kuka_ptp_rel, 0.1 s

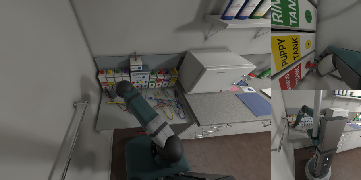R joints -30 67 79 -18 159, 721 372 898, 74 67 -6, 15 -25 -96, 2, tips 18 36 124, 16 59 125, 7 46 62. Torso joints 712. Base. Head -10 49. Camera 15 159 1661, 64 -11 -76, -17 -99 0

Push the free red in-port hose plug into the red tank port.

PTP_REL {A1 -0.01, A2 -0.27, A3 -0.23, A4 1.40, A5 -0.05}
GRIP(0.0)
